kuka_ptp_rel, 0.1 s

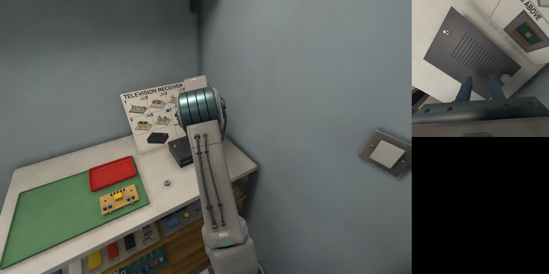R joints 11 40 -18 71 12 70 107, 633 -216 967, 0 0 -100, 70 -72 0, 34. Torso joints 459. Base. Camera -1 108 1484, 69 -39 -61, -49 -87 0

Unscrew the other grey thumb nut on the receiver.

PTP_REL {A1 0.85, A2 2.94, A3 -2.04, A4 -5.04, A5 2.09, A6 2.69, A7 8.94}
